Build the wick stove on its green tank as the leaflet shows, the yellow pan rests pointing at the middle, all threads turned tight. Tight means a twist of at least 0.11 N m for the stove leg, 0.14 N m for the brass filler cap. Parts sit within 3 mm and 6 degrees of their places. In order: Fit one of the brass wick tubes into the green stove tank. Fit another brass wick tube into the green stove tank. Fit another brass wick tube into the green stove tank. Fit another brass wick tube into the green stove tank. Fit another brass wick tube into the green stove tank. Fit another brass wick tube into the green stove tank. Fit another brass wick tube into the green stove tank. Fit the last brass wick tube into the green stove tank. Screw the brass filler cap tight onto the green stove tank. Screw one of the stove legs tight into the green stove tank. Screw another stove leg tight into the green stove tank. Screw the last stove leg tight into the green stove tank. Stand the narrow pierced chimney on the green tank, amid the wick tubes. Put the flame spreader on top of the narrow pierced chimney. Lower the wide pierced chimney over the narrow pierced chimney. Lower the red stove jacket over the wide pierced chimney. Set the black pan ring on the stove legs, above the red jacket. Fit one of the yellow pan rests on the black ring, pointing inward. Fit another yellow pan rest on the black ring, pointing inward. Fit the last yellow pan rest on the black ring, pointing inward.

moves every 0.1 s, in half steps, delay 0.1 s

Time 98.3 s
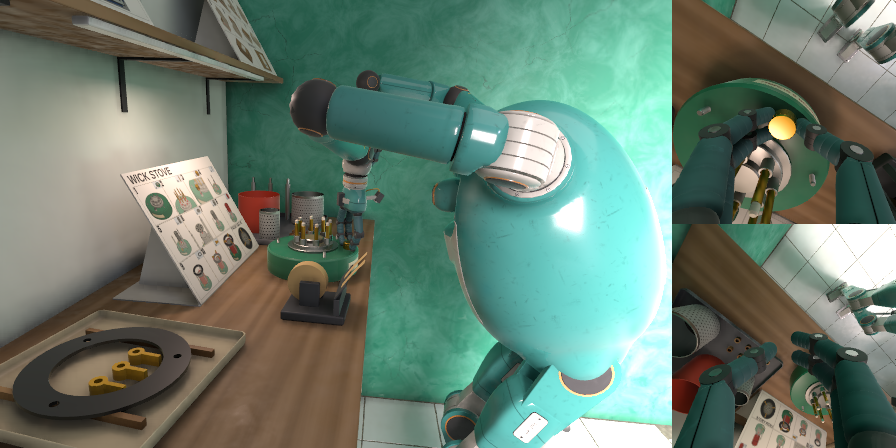C514 R522531587500600500564500423015t500484645i512516646m488515647e594483604 L510576511498599511528511404020t500519645i512483647m488482646e490496437

L499498502502538501500
hold
hold
L500498500500500500500t500483493i500514494m500514495
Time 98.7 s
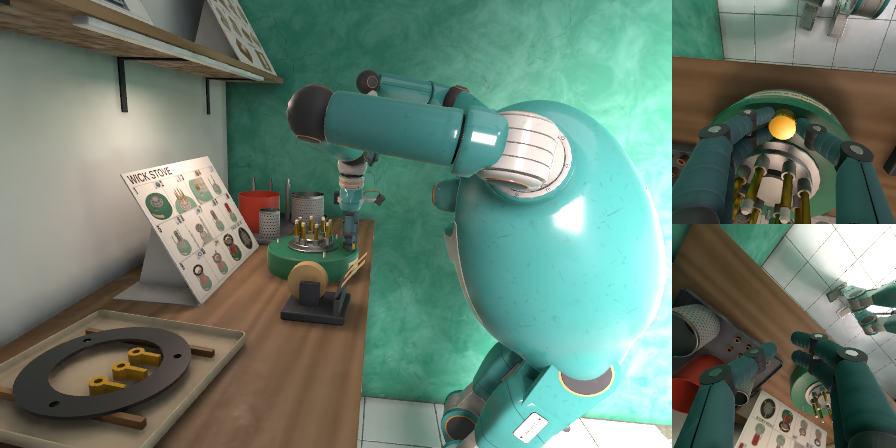C514 R521531587500600500564500423015t500484645i512516646m488515647e594483604 L510576511502599512491512401020t500519645i512483647m488482646e489498436

Lt500494498i500505499m500505499
Lt500501500i500499500m500499500
Lt500502500i500498500m500498500
Lt500503500i500497500m500497500
Lt500503500i500497500m500497500
Li500497500m500497500
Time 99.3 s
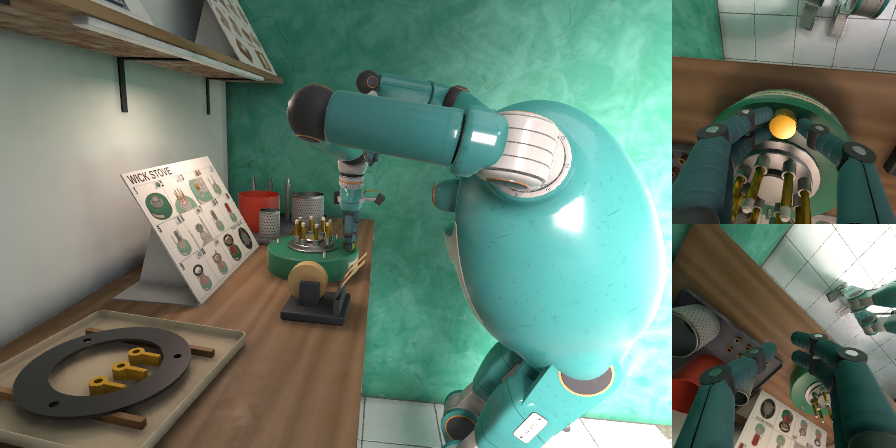C514 R521531587500600500564500423015t500484645i512516646m488515647e594483604 L510576511502599512491512401026t500523645i512479647m488479646e489497436

Lt500501500i500496500
Lm500498500
Lt500501500
L500500500500492500500
L500500500500456500500m500499500
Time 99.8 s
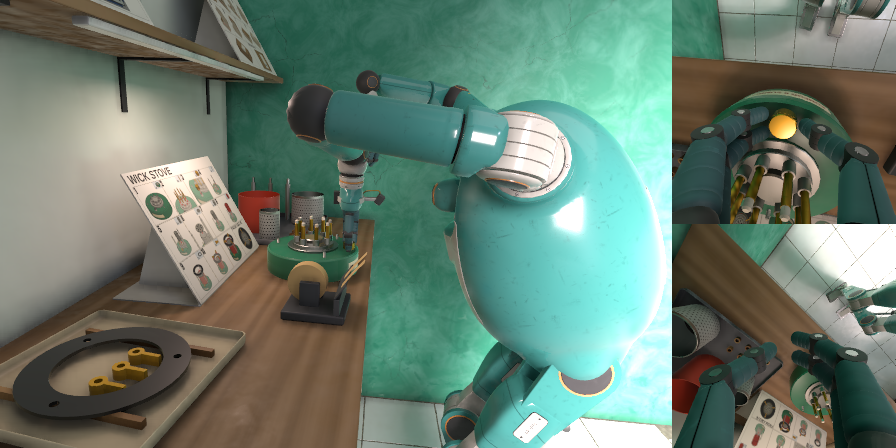C514 R521531587500600500564500423015t500484645i512516646m488515647e594483604 L510576511502599512491512401031t500525645i512475647m488477647e489497436

L502498501500418500500e507482513
L504498501500400500500
L504498501500396500500
L502500501498394499500
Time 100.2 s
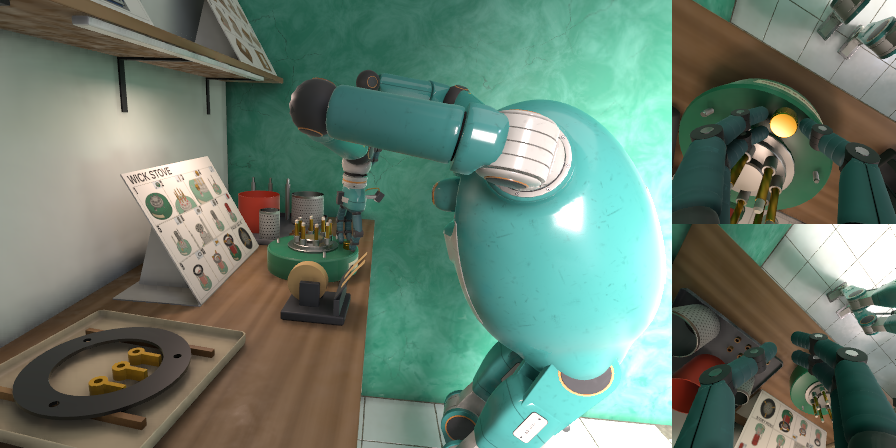C514 R522531587500600500564500423015t500484645i512516646m488515647e594482604 L510576511495599510551511414033t500525645i512475647m488476647e491494439

L500498503500394500500e512484527
L503500502500394500500
L500498503500396500500
L500498503500396500500
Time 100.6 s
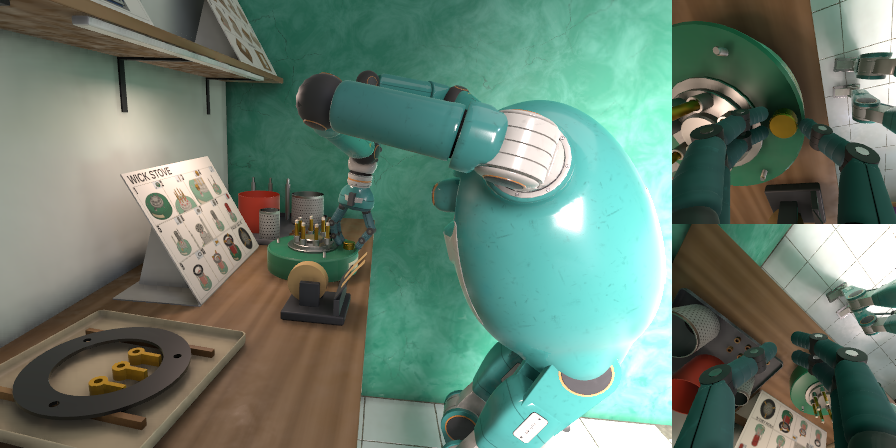C514 R521531587500600500564500423015t500484645i512516646m488515647e594483604 L510576512490599502597510477033t500525645i512475647m488476647e493492445

L499500502500396500500e511494521
L499502502500396500500
L499502502500396500500
L500502503500396500500
